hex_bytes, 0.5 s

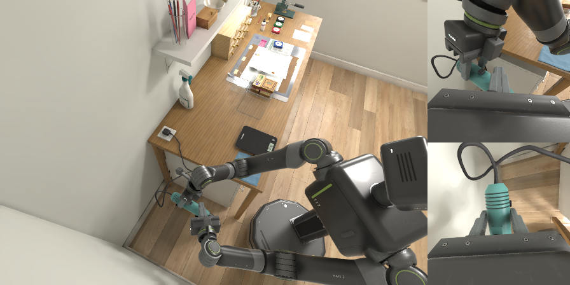R -78 959 275, -37 91 -20, 42 36 83, 44. L 1 910 240, -17 44 88, 98 14 12, 0. Camera 1848, 5 85 52, 100 -6 0

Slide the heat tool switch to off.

7F97F5801800800800C0F7716BF91F8197E07FBFFF
